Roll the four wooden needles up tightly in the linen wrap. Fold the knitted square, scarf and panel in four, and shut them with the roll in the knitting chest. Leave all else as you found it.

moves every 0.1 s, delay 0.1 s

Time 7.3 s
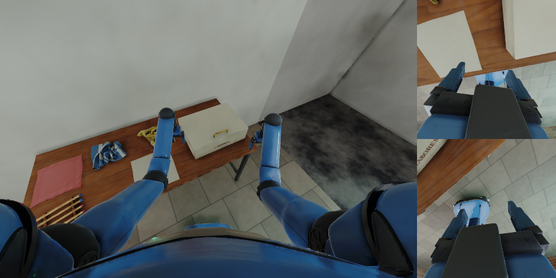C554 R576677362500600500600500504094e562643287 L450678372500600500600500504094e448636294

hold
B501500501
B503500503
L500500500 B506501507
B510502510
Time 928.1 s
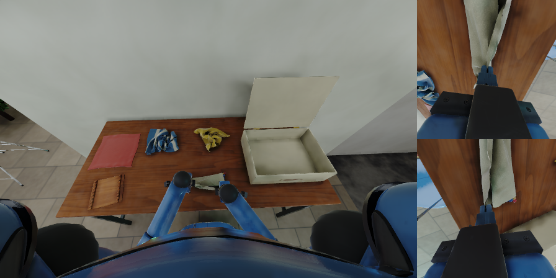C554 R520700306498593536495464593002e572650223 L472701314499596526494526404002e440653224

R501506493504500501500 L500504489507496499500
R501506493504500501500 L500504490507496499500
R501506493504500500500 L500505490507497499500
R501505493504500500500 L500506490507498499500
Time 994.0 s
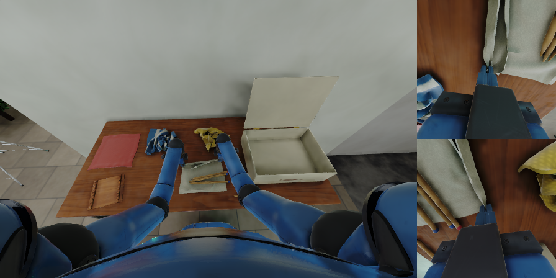C554 R520712360500600500495500600003e543644284 L458712351500600500505500400003e450648272

hold
R500500500
hold
hold
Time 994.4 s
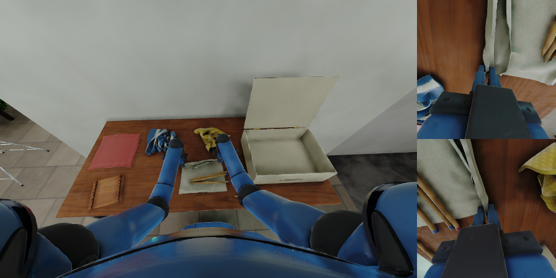C554 R520713360500600500495500600012e543644283 L458713351500600500505500400012e450648272

hold
hold
hold
hold
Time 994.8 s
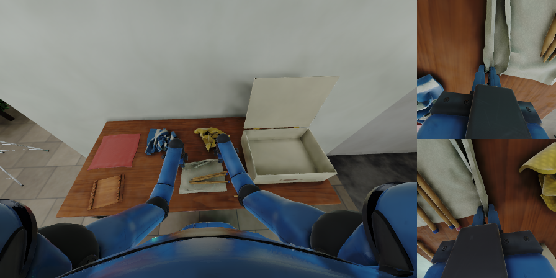C554 R520713360500600500495500600012e543645283 L458712351500600500505500400012e450648272

hold
hold
hold
hold
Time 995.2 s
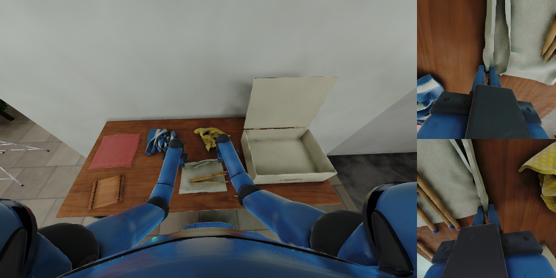C554 R520713360500600500495500600012e543645283 L458712351500600500505500400012e450648272

hold
hold
hold
hold
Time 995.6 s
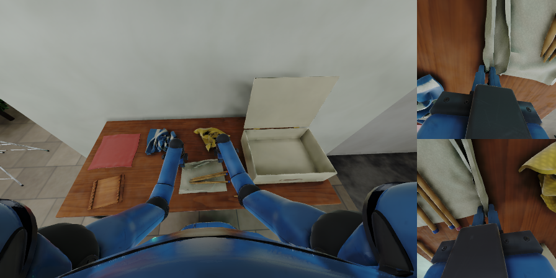C554 R520713360500600500495500600012e543644283 L458713351500600500505500400012e450648272

hold
hold
hold
hold
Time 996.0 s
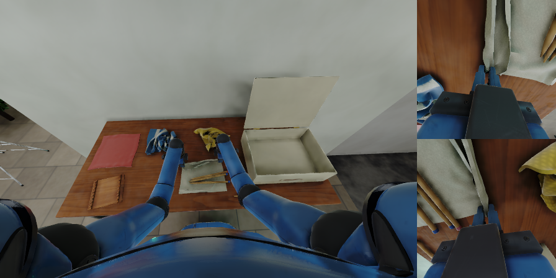C554 R520713360500600500495500600012e543645283 L458712351500600500505500400012e450648272

hold
hold
hold
hold
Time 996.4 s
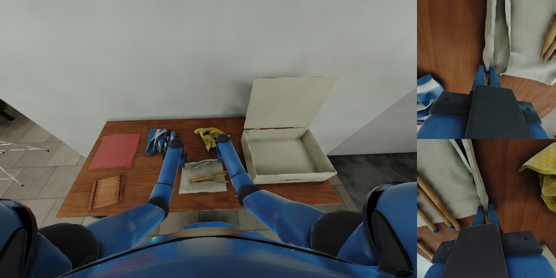C554 R520713360500600500495500600012e543645283 L458713351500600500505500400012e450648272

hold
hold
hold
hold
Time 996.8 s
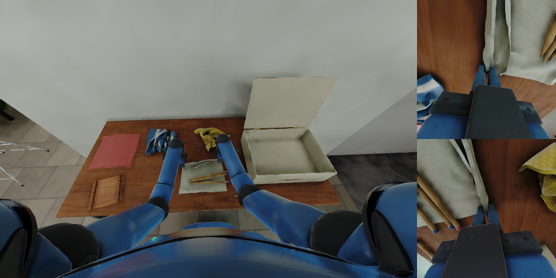C554 R520713360500600500495500600012e543645283 L458713351500600500505500400012e450648272

hold
hold
hold
hold
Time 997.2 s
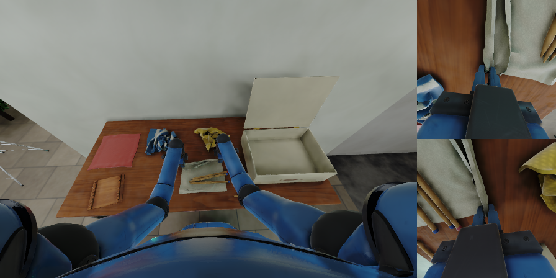C554 R520713360500600500495500600012e543645283 L458713351500600500505500400012e450648272

hold
hold
hold
hold
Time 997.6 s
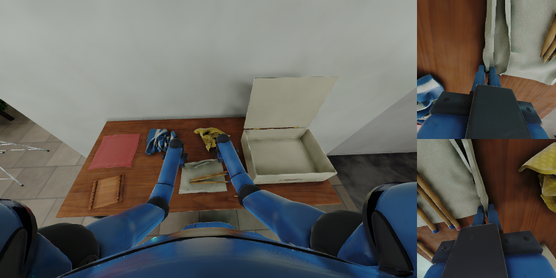C554 R520713360500600500495500600012e543645283 L458713351500600500505500400012e450648272

hold
hold
hold
hold
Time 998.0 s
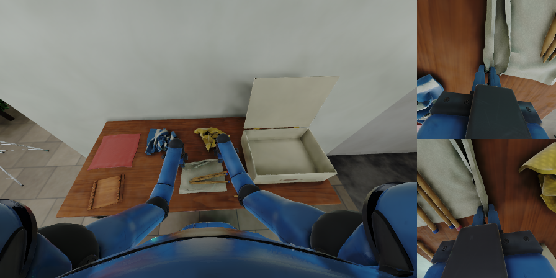C554 R520713360500600500495500600012e543645283 L458713351500600500505500400012e450648272

hold
hold
hold
hold
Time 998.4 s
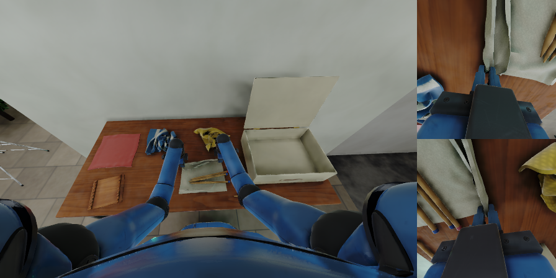C554 R520713360500600500495500600012e543645283 L458713351500600500505500400012e450648272

hold
hold
R500500500500500500510 L500500500500500500510
hold
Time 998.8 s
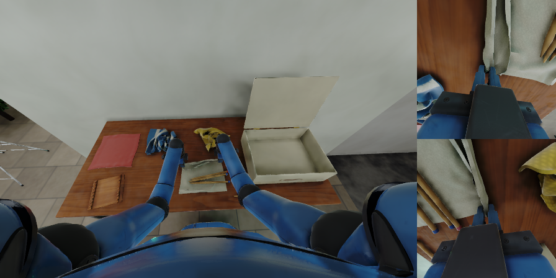C554 R520713360500600500495500600012e543645283 L458713351500600500505500400012e450648272

hold
hold
hold
hold
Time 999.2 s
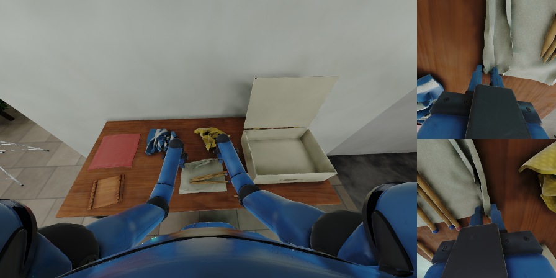C554 R520713360500600500495500600022e543644283 L458713351500600500505500400022e450648272

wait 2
R500499500 L500499500
R500496500 L500495500
R500491501 L500491501
R500487502 L500487502
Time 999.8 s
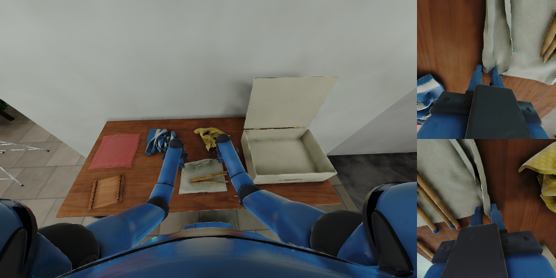C554 R520711360500600500495500600022e543644283 L458711351500600500505500400022e450648272

R500483503 L500483503
R500481504 L499482504
R500483504 L499483506
R500486504 L500487506
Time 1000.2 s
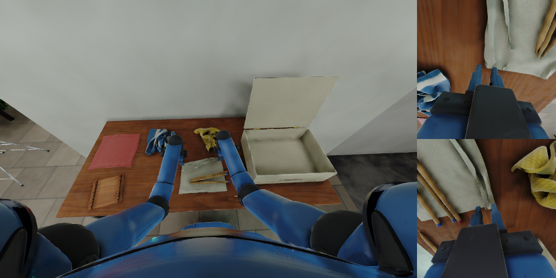C554 R520704361500600500495500600022e542644285 L457704353500600500505500400022e450647274

R500490503 L500491504
R500494501 L500495502
hold
L500499499
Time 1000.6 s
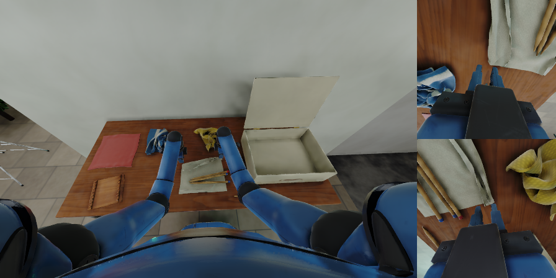C554 R520701362500600500495500600022e542643285 L457701354500600500505500400022e450647275

R500500500
hold
hold
hold
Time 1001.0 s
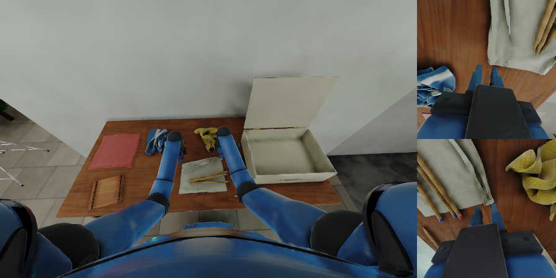C554 R520701362500600500495500600022e542643286 L457701354500600500505500400022e450647275

R500501499 L501501498
R500503499500500500497 L502502495
R500505498 L503502492
R501505497 L504502490
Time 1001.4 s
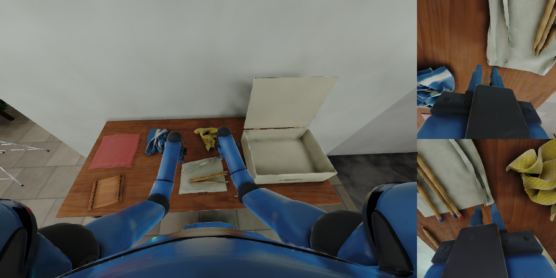C554 R520702362500600500495500600022e542644285 L458701353500600500505500400022e450648273

R501506497 L505504487
R501507497 L505504486
R501508497 L505504486
R501508497 L505505487
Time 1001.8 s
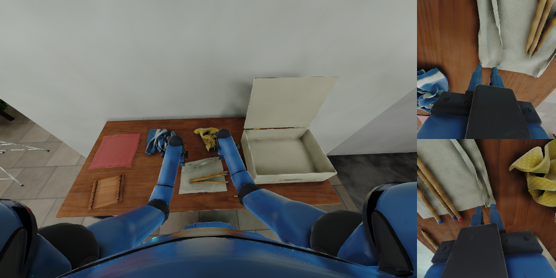C554 R521705361500600500495500600019e543644284 L460703347500600500505500400022e450650268

R500508498 L505507487
R500509499 L504508488
R500508499 L503510491
R500508499 L502512494
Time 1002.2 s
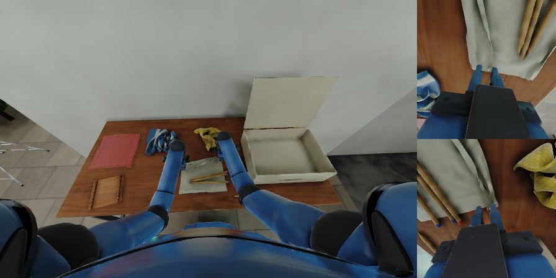C554 R521709360500600500495500600019e543644284 L462706342500600500505500400022e450651263

R500508499 L501513497
R500506500 L500512499
R500504500 L500509500
R500504499 L500506500
